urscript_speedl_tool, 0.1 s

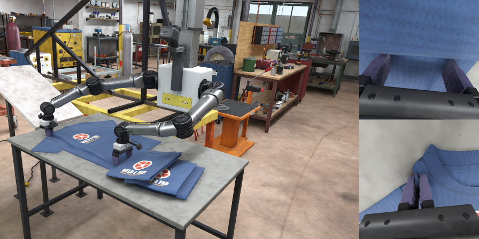R -785 747 1714, 0 100 -1, 48 1 88, 7. L -261 739 1422, 0 100 0, -50 0 -87, 94. Base. Camera 762, 2 32 95, 100 -7 0

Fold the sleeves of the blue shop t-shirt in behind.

speedl(in_tool([0.000, 0.000, 0.000, 0.00, 0.00, 0.00]), a=5) # right
rq_move(234) # right
speedl(in_tool([0.041, 0.004, -0.004, -0.05, -0.03, -0.12]), a=5) # left
rq_move(0) # left
set_base([0.000, 0.000, 0.00])
